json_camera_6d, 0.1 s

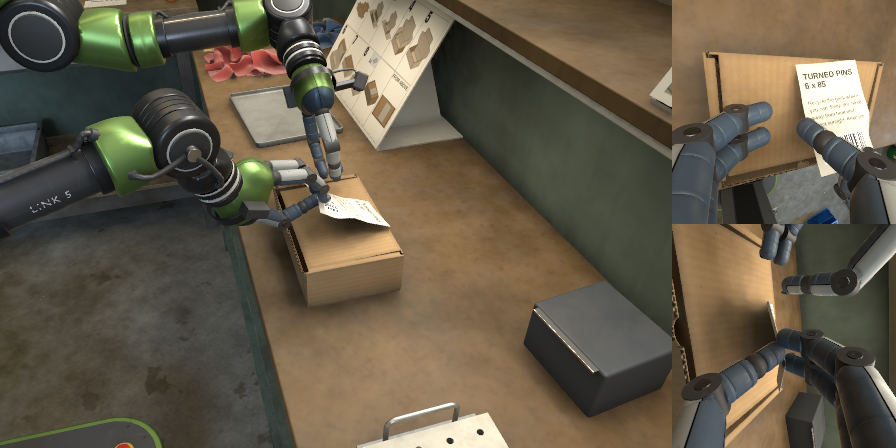R -29 -39 768, 75 0 66, 40 -80 -45, 0, tips 0 -8 143, 12 3 145, -12 5 145. L -6 -84 846, 23 93 29, 20 25 -95, 20, tips 0 19 146, 12 -18 147, -12 -18 146. Base. Camera 554, 0 -80 -60
{"right": {"position": [-0.029, -0.039, 0.768], "rotation": [-0.527, -0.604, 0.598, 0.398, -0.797, -0.454], "gripper": 0.000, "thumb": [0.000, -0.008, 0.143], "index": [0.012, 0.003, 0.145], "middle": [-0.012, 0.005, 0.145]}, "left": {"position": [-0.006, -0.084, 0.846], "rotation": [0.953, -0.275, 0.126, 0.197, 0.245, -0.949], "gripper": 0.020, "thumb": [0.000, 0.019, 0.146], "index": [0.012, -0.018, 0.147], "middle": [-0.012, -0.018, 0.146]}, "base": [0.000, 0.000, 0.000]}

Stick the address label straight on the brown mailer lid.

{"right": {"position": [-0.027, -0.050, 0.760], "rotation": [-0.509, -0.563, 0.651, 0.217, -0.816, -0.536], "gripper": 0.000, "thumb": [0.000, 0.009, 0.135], "index": [0.012, -0.017, 0.133], "middle": [-0.012, -0.013, 0.135]}, "left": {"position": [-0.006, -0.084, 0.847], "rotation": [0.953, -0.274, 0.127, 0.197, 0.246, -0.949], "gripper": 0.020, "thumb": [0.000, 0.019, 0.145], "index": [0.012, -0.017, 0.146], "middle": [-0.012, -0.018, 0.146]}, "base": [0.000, 0.000, 0.000]}
